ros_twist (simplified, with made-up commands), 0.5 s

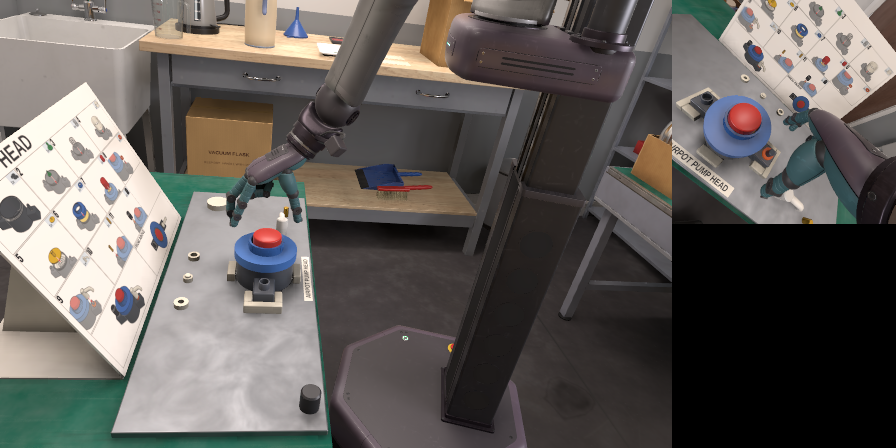R 415 244 84, 0 1 -100, 89 46 0, 96, tips 16 -11 123, 23 105 124, 6 103 126, -10 40 66, -21 39 60. Camera 199 975 512, 11 -87 -49, -97 -19 12

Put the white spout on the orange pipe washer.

twist: {linear: {x: -0.009, y: -0.045, z: -0.001}, angular: {x: 0.03, y: 0.02, z: -0.10}}
gripper: {position: 0.081}
thumb: {thumb_x: -0.002, thumb_y: 0.036, thumb_z: 0.004}
index: {index_x: 0.000, index_y: -0.022, index_z: 0.001}
middle: {middle_x: 0.000, middle_y: -0.024, middle_z: 0.000}
ring: {ring_x: 0.000, ring_y: 0.000, ring_z: 0.000}
little: {little_x: 0.000, little_y: 0.000, little_z: 0.000}
